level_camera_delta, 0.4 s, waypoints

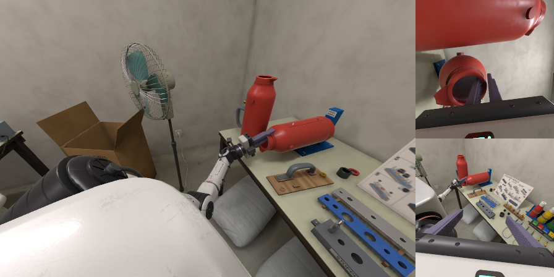R 271 88 -301, 31 53 79, 92 4 -38, 128. L 316 371 577, 88 -35 31, -33 -93 -12, 16. Base. Head 54 35. Camera 546, 0 57 82, 100 0 0

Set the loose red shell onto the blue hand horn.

R500500500 L500499499500499499520 B500500500 E499500
